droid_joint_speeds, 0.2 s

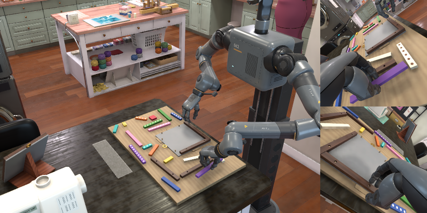R joints -10 55 -54 141 -11 -71 66, 335 -137 66, -5 -1 -100, 99 9 -5, 24, tips 17 27 124, 25 68 125, 6 67 124, -13 40 66. L joints 13 65 -33 114 87 -53 -46, 468 213 62, 1 -4 -100, -27 96 -4, 13, tips 16 -32 123, 25 -61 125, 6 -62 124, -13 -40 61. Torso joints 844. Base. Camera 1131 1016 997, -40 -76 -52, -88 48 -2

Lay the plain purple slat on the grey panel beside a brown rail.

[-0.15, 0.50, 0.48, 0.06, 0.40, 0.40, 0.06, 0.74, 0.000, 0.000, 0.000, 0.000, 0.000, 0.000, 0.000, 0.000, 0.000, 0.000, 0.000, 0.000, 0.25, -0.31, -0.34, 0.19, -0.47, -0.08, 0.43, 1.00, 0.000, 0.000, 0.000, 0.000, 0.000, 0.000, 0.000, 0.000, 0.000, 0.000, 0.000, -0.011, -0.004, 0.000, 0.000, 0.00]
